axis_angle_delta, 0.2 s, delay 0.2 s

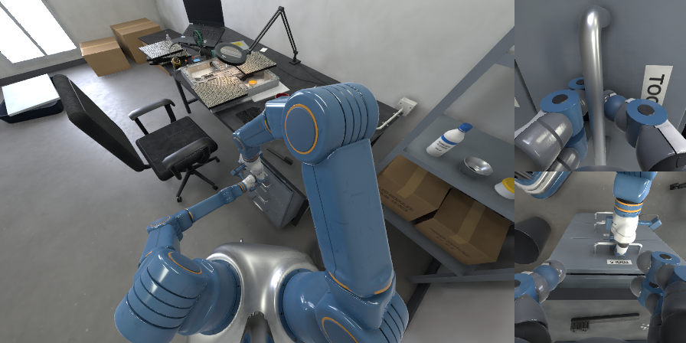R 448 61 312, 10 -5 -99, 71 70 3, 65, tips 0 -45 116, 15 43 117, -15 43 118. L 563 39 85, 68 -69 -24, 17 -17 97, 0, tips 0 7 114, 16 -9 120, -15 -9 120. Camera 53 7 901, 56 5 -83, 9 -100 0

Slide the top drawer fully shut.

right position: -0.1 0.0 0.0; gripper: 6.6; thumb: 0.0 0.1 0.0; index: 0.0 0.0 0.0; middle: 0.0 -0.1 0.0
left position: -0.4 0.4 0.1; rotation: 0.90 0.39 -0.19 0.3; gripper: 5.7; thumb: 0.0 3.9 -0.2; index: 0.0 -2.8 -0.5; middle: 0.0 -2.7 -0.5
